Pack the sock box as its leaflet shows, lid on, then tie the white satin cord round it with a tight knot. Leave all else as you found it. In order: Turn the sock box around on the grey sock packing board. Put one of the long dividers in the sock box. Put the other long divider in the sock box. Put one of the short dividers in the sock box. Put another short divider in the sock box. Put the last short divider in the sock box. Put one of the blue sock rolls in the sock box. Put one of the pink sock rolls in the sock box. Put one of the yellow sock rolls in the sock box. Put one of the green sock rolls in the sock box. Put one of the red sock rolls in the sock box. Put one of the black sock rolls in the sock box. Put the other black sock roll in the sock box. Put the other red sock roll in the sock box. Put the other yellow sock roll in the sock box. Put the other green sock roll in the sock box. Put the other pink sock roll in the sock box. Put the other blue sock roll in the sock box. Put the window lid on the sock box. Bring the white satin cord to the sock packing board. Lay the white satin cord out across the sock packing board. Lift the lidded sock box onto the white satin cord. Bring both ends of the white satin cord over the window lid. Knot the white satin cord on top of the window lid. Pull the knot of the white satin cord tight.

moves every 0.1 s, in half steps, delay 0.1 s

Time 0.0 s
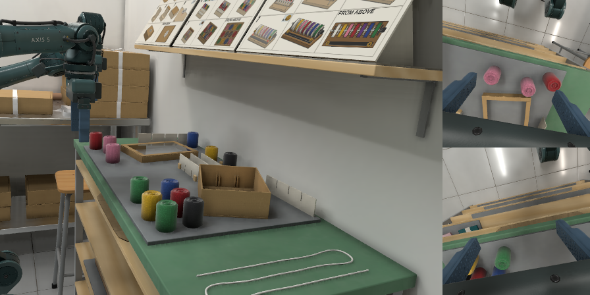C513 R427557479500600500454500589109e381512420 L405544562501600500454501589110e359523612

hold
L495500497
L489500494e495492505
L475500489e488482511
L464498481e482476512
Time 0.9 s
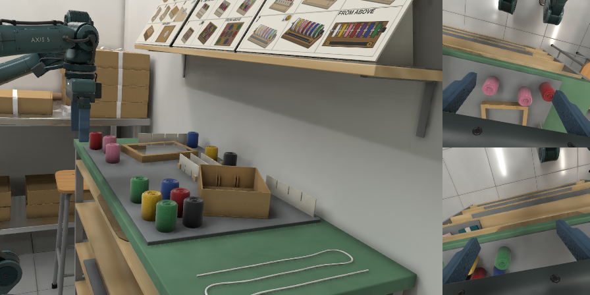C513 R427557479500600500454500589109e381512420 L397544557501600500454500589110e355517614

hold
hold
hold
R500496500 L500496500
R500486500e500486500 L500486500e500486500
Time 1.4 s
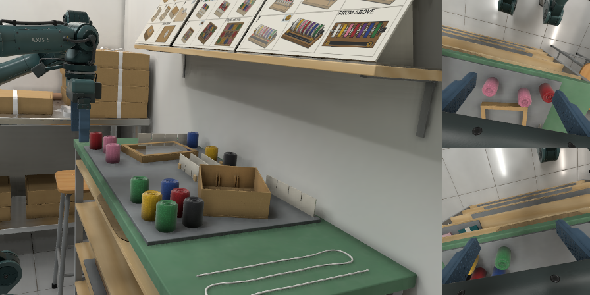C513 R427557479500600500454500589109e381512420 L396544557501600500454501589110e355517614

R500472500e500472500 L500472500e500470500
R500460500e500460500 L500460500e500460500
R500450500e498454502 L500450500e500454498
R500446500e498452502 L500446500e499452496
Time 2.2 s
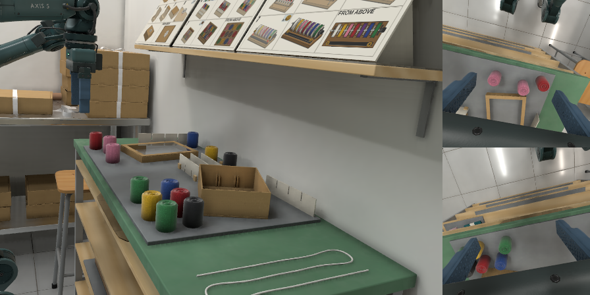C513 R427539479500600500454500589109e380495421 L396526557501600500454501589110e355500614

R500460500e500460500 L500458500e500458500
R500462500e500460500 L500462500e500460500
R500462500e500462500 L500464500e500462502
R500460500e500460500 L500462500e500460500
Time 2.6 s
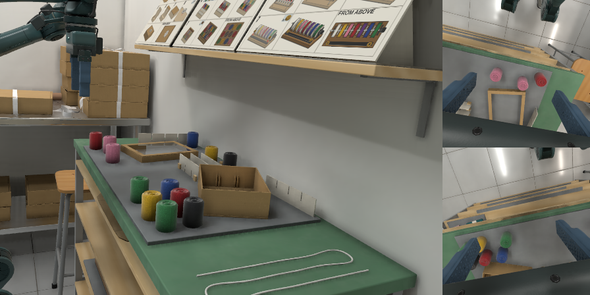C513 R427531479500600500454500589109e380486421 L396518557501600500454501589110e355491614

R500460500e500460500 L500460500e500460500
R500464500e500462500 L500462500e500462500
R500472500e502466498 L500470500e500466502
R500484500e504476497 L500484500e501476504
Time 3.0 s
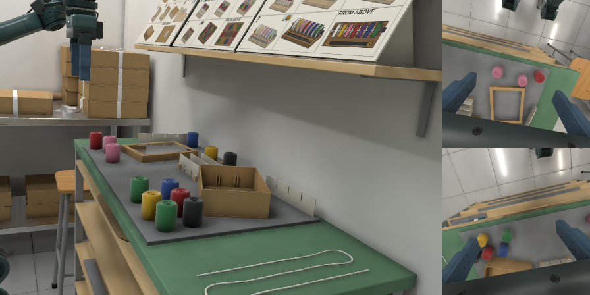C513 R427523479500600500454500589109e380478421 L396510557501600500454501589110e355483614

R500494500
hold
hold
hold
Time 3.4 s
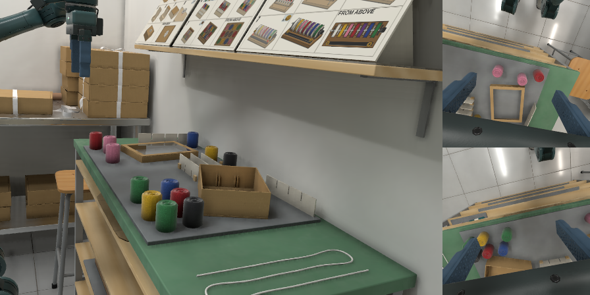C513 R427522479500600500454499589109e381477420 L396509557501600500454501589110e355482614

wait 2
L504500499500500498500
L508500498499500494500
L513500495498500490500
L519498494497500486500
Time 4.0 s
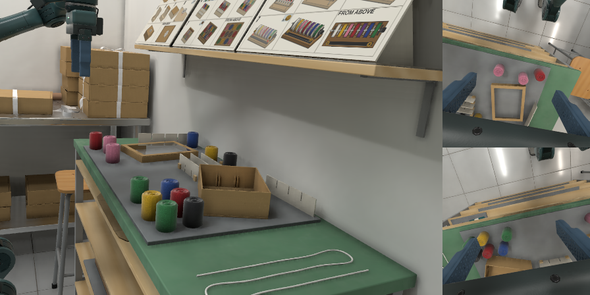C513 R427522479500600500454500589109e381477420 L397509557503600500454502589110e355482614

L525498493496500482500
L531498492496500478500e491492508
L537494491495500474500e489490508
L541490490494500471500e490492510
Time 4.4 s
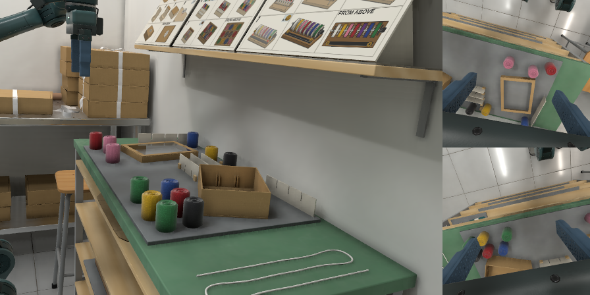C513 R427522479500600500454500589109e381477420 L403509555518598497455511589110e354481616

L545486489493504465500e488494513
L549480488492506461500e488492513
L550472484494508458500e488492513
L551466480493510456500e486490513
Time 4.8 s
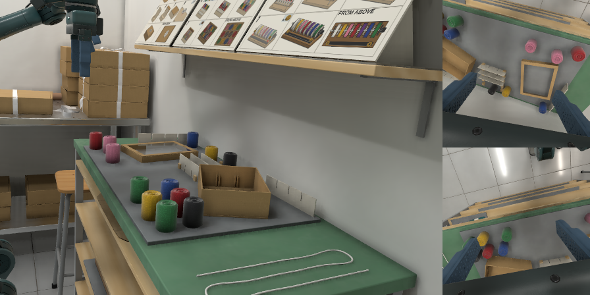C513 R427522479500600500454500589109e381477420 L413505552542590491463527589110e351479618

L549458478493514453500e485492515
L544448475494518448500e483492516
L537440470495522446500e481490516
L528434464495526446500e481490516
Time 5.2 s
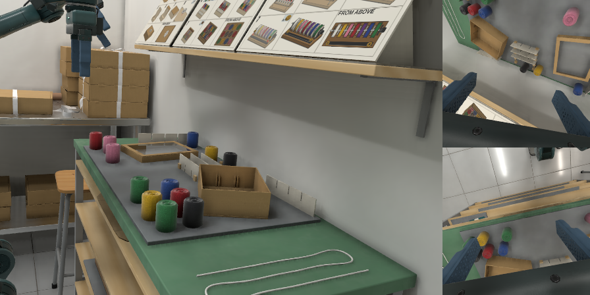C513 R427522479500600500454500589109e381477420 L423495547570569480485540590110e348477621

L516428456497530444500e479490518
L500426451501536443500e479492518
L483426444503542442500e477492519
L467430437509548441500e477490517
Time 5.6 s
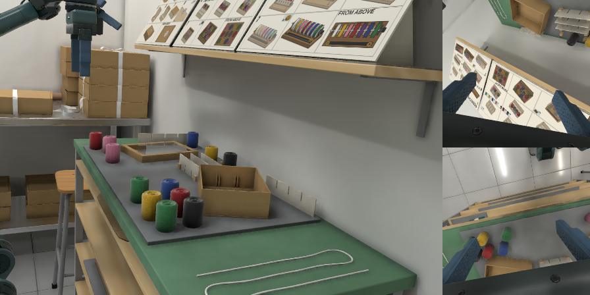C513 R427522479500600500454500589109e381477420 L425480537585536461525539589110e343475625

L452440432522552436500e478490514
L441456428541556427500e483488507
L444476434556552422500
L458494443562544422500
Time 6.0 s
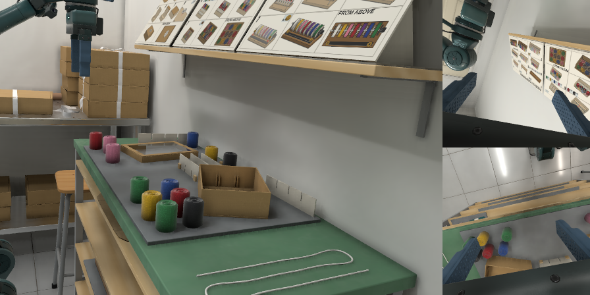C513 R427522479500600500454500589109e381477420 L414469523574508433567496574110e339472626

L470506453561536425500e500490490
L476512462559530425500e504494489
L477518468558528423500e504492489
L476522470558528421500e502490487
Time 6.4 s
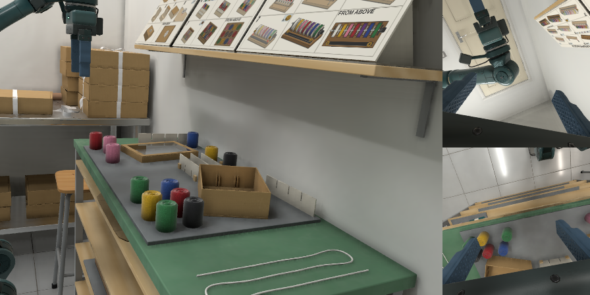C513 R427522479500600500454500589109e381477420 L408470514559504419564438544110e340470625

L474528471556530422500
L474532473552532422500
L471534477550534421500e502488487
L466538480549540419500e499488486
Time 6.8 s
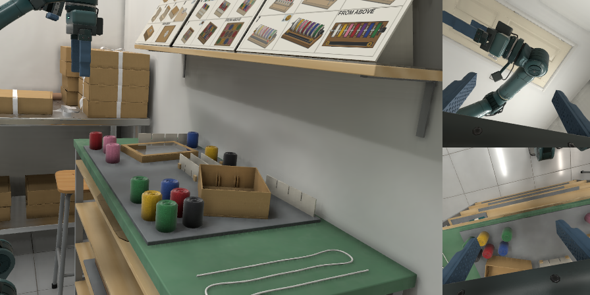C513 R427522479500600500454500589109e381477420 L402477507541510409512401495110e340468621

L453540479548548413500e504492487
L439546481547560409500e510502490
L426548488541570410500e517510493
L427554500537574419500e522520496
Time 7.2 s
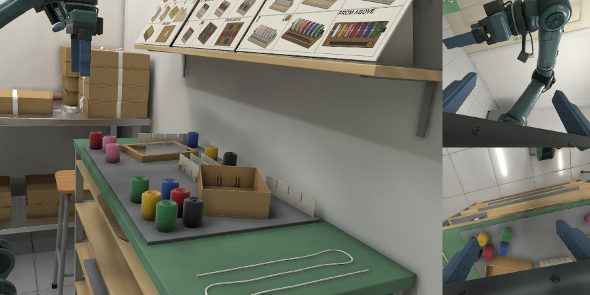C513 R427522479500600500454500589109e381477420 L391486504515524404443423472110e342468619

L438556514535570432500e522524498
L451560528535564440500e522526500
L465564540534558446500e520524500
L481566551535554450500e520524500
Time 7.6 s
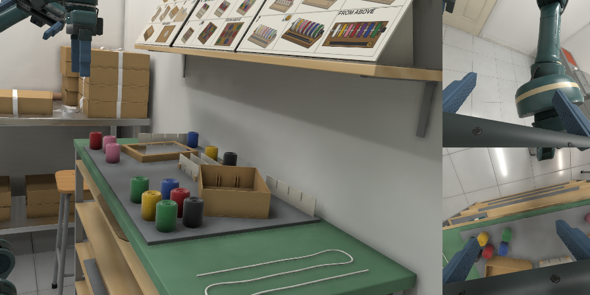C513 R427522479500600500454500589109e381477420 L379497507488545412408462494110e346472619

L495564558536550454500e520526498
L506560562536546456500e518524498
L517556566535542460500e516522497
L524550569536538466500e516522497
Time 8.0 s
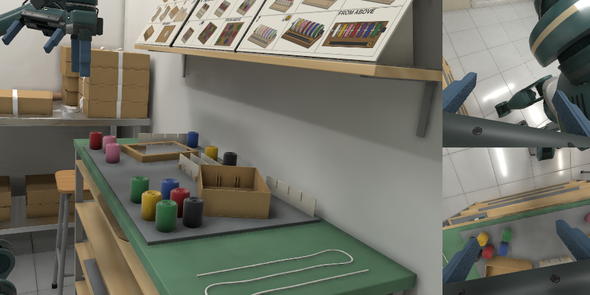C513 R427522479500600500454500589109e381477420 L378512520479575437404498528110e350478619

L530544569537534470500e514520497
L532534567535528473500e512518498
L533528565534524475500e510518498
L533522563531520480500e510516498
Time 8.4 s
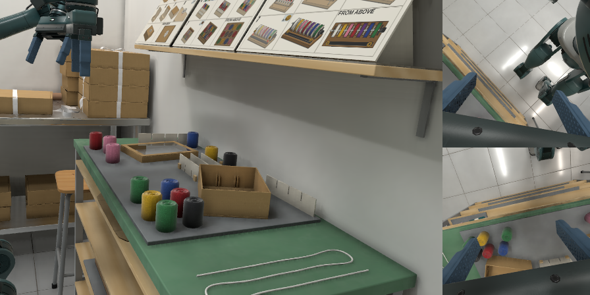C513 R427522479500600500454500589109e381477420 L385521535486592463414508551110e353483619

L532516559529518484500e510516498
L529512553528514486500e507512496
L524510548524512489500e505508497
L521506543520510490500e506510499
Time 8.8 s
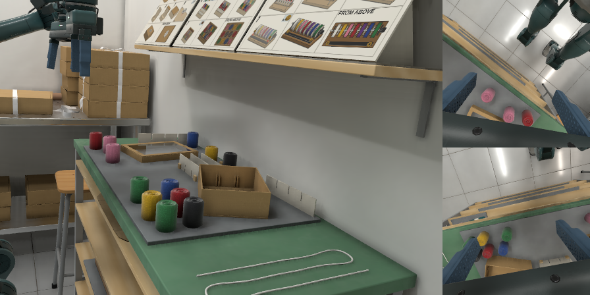C513 R427522479500600500454500589109e381477420 L391524546493598482421506562110e355485618

L520502537519508492500e506510499
L516502531515506495500e505508497
L513502524511504496500e504508499
L507500517509502496500e502504500
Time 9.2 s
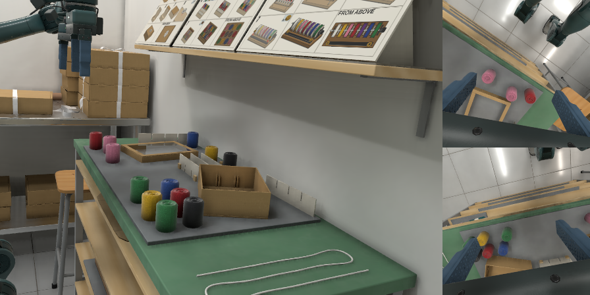C513 R427522479500600500454500589109e381477420 L395524555498600496426501567110e356488618

L504500509
L503500504
L500500502
hold
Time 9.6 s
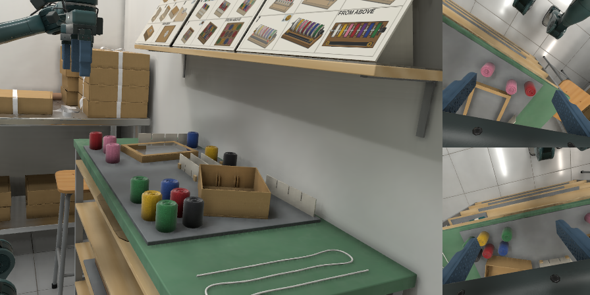C513 R427522479500600500454500589109e381477420 L396524557500600500426500568110e356488618

hold
hold
hold
R504502501502498498500
R509508502503498495500
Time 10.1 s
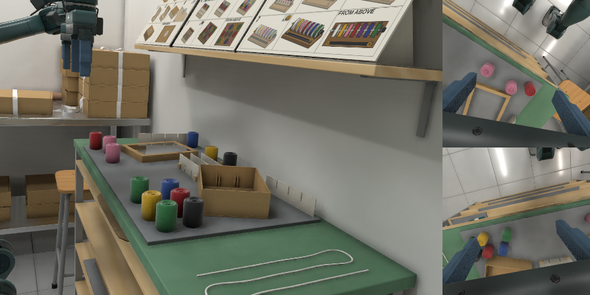C513 R427522479501600501453500588109e381477420 L396524557500600500426500567110e356488618

R515512503505496493500e499506496
R519516504507494493500e497506495
R526518507510492488500e496510493
R530522508511490486500e498516490
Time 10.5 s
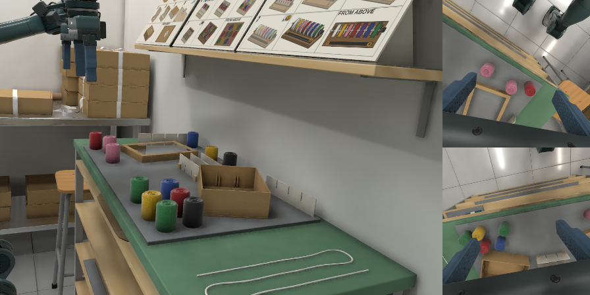C513 R431526480507600506449498586109e380479419 L396524557500600500426500567110e356488618

R537526511511486482500e500518490
R540528515512484479500e500520488
R542528516514482477500e497522486
R545528520515480473500e497526486
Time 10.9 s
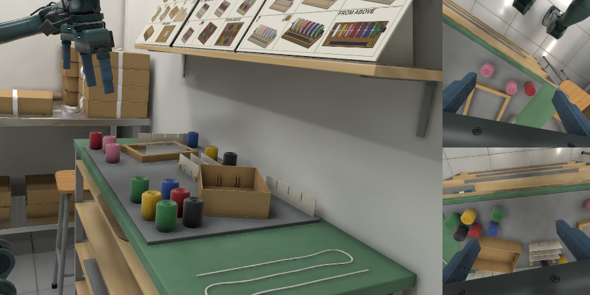C513 R438531483518597515441499581109e380482417 L396524557500600500426500567110e356488618

R545530524515476471500e499530486
R546528528516472466500e499532486
R543524534515470464500e499534486
R539522541515468460500e502536487
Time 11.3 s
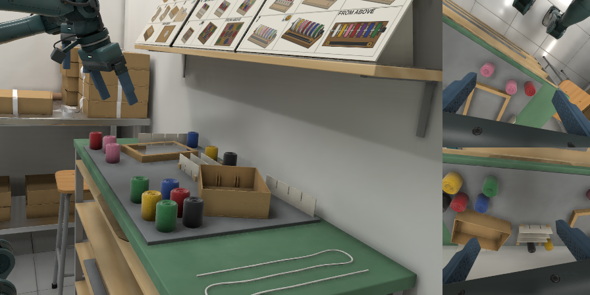C513 R449537489537587533425507566109e380489414 L396524557500600500426500567110e356488618

R534518548516464456500e502540487
R527510556517460454500e502540489
R523496563516458446500e505538493
R521474565514456436500e502536491
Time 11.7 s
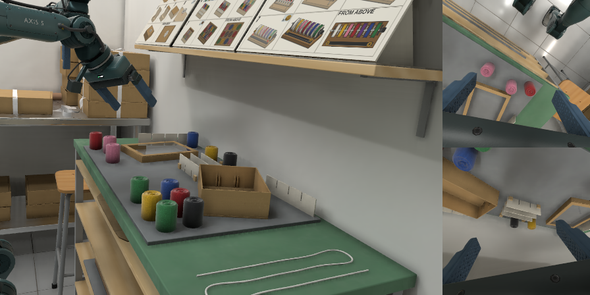C513 R455540499550570552416525548109e381496412 L396524557500600500426500567110e356488618

R521446563509454423500e503534493
R519412555506454407500e501534494
R510384549499456394500e501528496
R492370542495460385500e499518496
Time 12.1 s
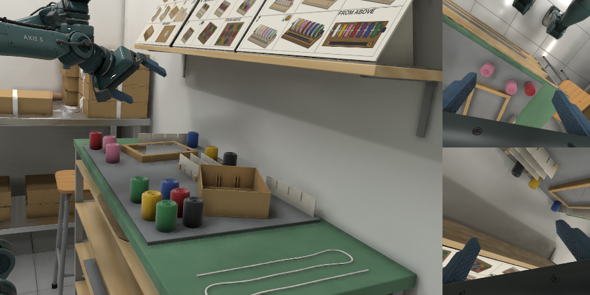C513 R458526512560531574434571523109e381504411 L396524557500600500426500567110e356488618

R469372537491462382500
R446382535489462382500
R427398533487464382500
R408422530486464380500
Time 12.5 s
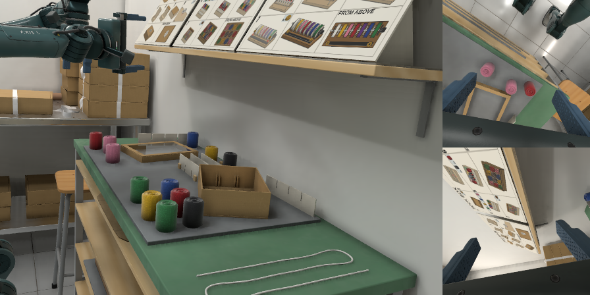C513 R447497521539486591521598506109e382509410 L396524557500600500426500567110e356488618

R393450527484462381500
R388480522483460383500
R389506514481460385500
R395532507480460388500
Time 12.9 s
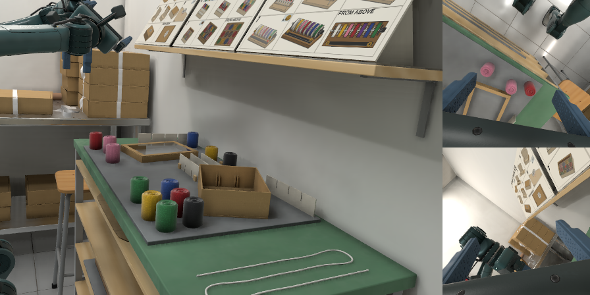C513 R427491526500480598582557512109e383510411 L396524557500600500426500567110e356488618

R406554498477460394500
R422574487476458399500
R440586477475456403500
R461592467472456410500e516510509
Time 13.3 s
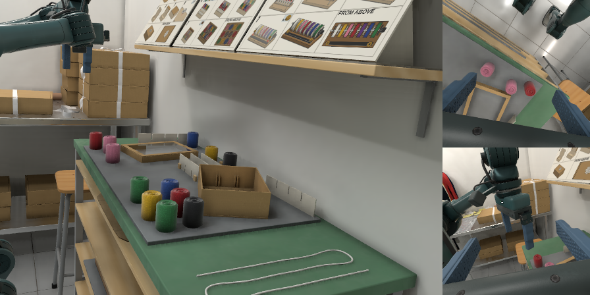C513 R407506524462516591589481540109e386513412 L396524557500600500426500567110e356488618

R479592457469458414500e518510509
R496590450466460423500e518510509
R513584444464460430500e514496509 Le500500498
R525572440463462436500e512488508 Le500498498
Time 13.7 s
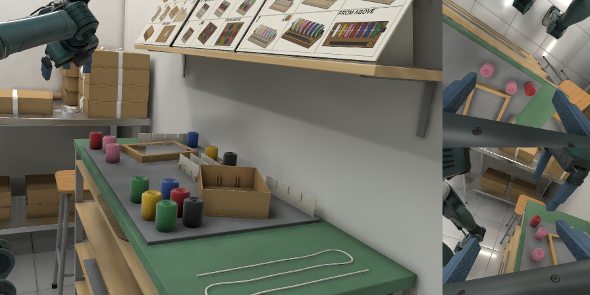C513 R405524514459557571554452569109e389514414 L396524557500600500426500567110e356488618

R537570427459460435500e512490510
R546566415452460434500e512492510
R546542426458468451500e510492508 Le500498498
R540528437464476462500e510494508
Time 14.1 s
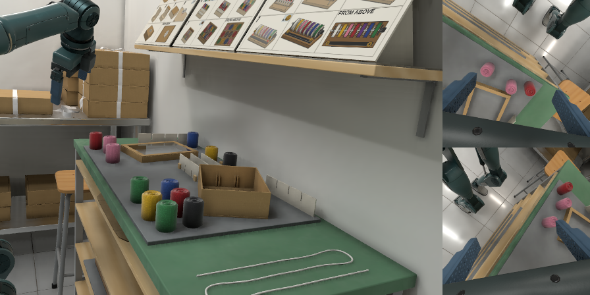C513 R413535501472586544517459590109e390513415 L396524557500600500426500567110e356488618

R541516441467480468500e508496509
R538510444468482472500e505494507
R533502449471486477500e505492505
R528498456474490481500
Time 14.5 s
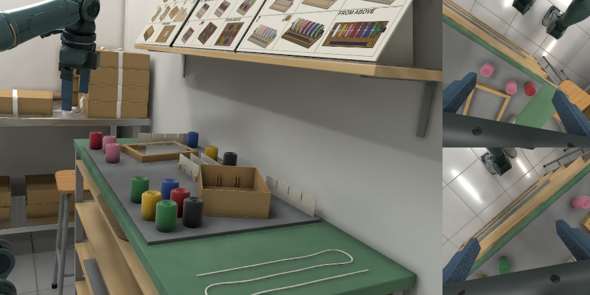C513 R422538487490598516494484598109e392511416 L396524557500600500426500567110e356488618

R523498463479492486500
R518496470484494489500
R514496477486496493500
R509496486491496494500
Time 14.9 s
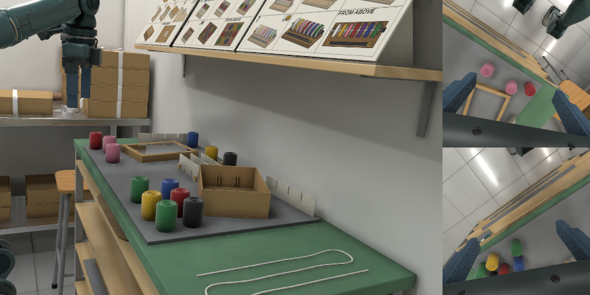C513 R426537480499600502488498599109e393511417 L396524557500600500426500567110e356488618

R505498493495498497500
hold
hold
hold
B500498501
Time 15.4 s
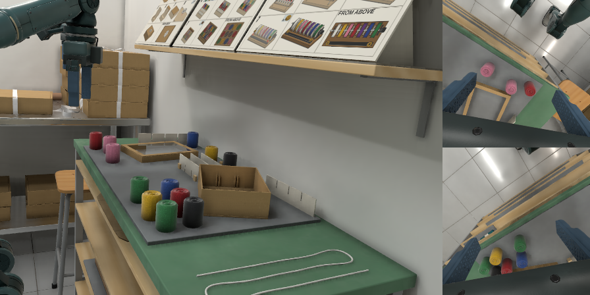C513 R427537479500600500487500599109e393511417 L396524557500600500426500567110e356488618

B501495502
B502490503
B503486505
B503482507
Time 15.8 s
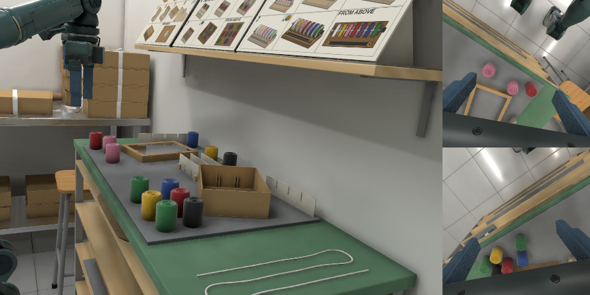C513 R430537477500600500486500599109e396511415 L398524555500600499426500567110e357488616

B503478508
B504474509
B505471510
B506468511
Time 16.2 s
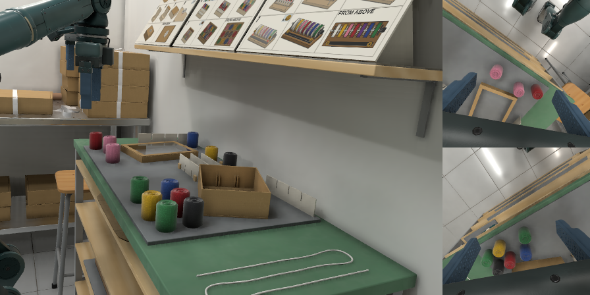C513 R436537473500600500484500599109e403511410 L403524550500600500424500565110e360488610

B506466512
B507464513
B507463513
B507462513
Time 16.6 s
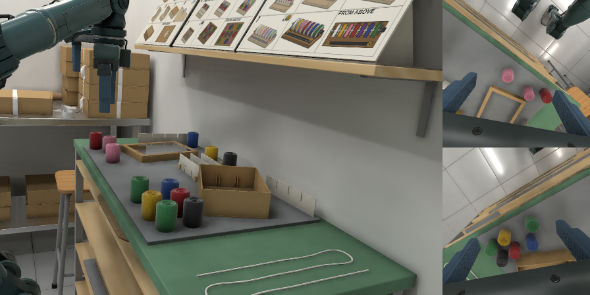C513 R447537465500600500480500598109e416511402 L411524541500600500422500562110e366488601

B507462514
B507462514
B506463513
B506464513
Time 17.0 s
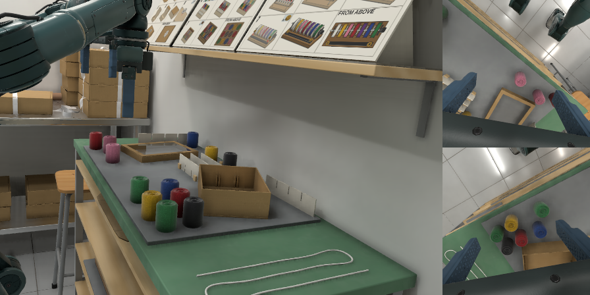C513 R461537457500600500476500597109e435511392 L422524531500600500419500559110e375488587

B506466512
B506468512
B505471511
B505474509
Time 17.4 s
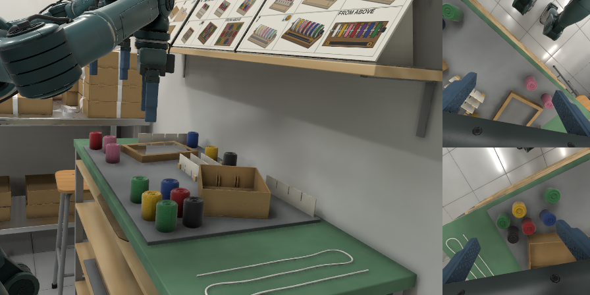C513 R472537451500600500473500596109e448511385 L431524524500600500417500556110e381488578

B504477508
B503480507
B502485505
B502490503
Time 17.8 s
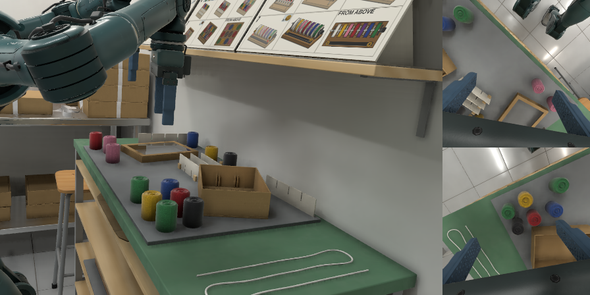C513 R479537448500600500471500596109e456511381 L436524519500600500416500554110e385488573

B501494502
hold
hold
hold
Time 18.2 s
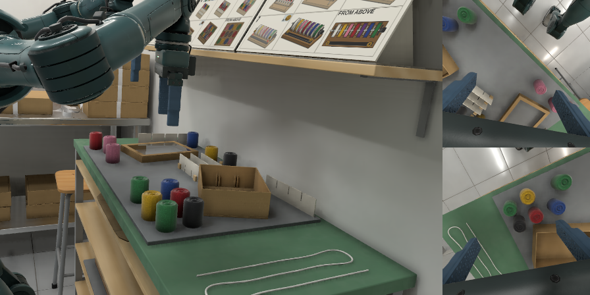C513 R480537447500600500470500595109e458511380 L437524519500600500416500554110e386488572

hold
hold
hold
hold
R503504504500506500495 L493508507500500500492
